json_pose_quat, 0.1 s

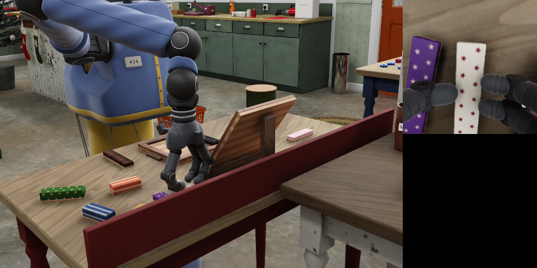R 906 -307 32, 0 0 -100, -27 96 0, 24, tips 0 -25 159, 15 21 160, -15 21 160. Base. Camera 1803 -878 524, -78 54 -32, 58 81 -4
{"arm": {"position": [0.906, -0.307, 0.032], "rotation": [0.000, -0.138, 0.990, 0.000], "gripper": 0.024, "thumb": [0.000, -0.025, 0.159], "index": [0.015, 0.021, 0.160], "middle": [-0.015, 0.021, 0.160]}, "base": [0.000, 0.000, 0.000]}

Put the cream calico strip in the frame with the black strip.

{"arm": {"position": [0.904, -0.306, 0.070], "rotation": [0.000, -0.189, 0.982, 0.001], "gripper": 0.009, "thumb": [0.000, -0.015, 0.154], "index": [0.015, 0.013, 0.157], "middle": [-0.015, 0.013, 0.157]}}
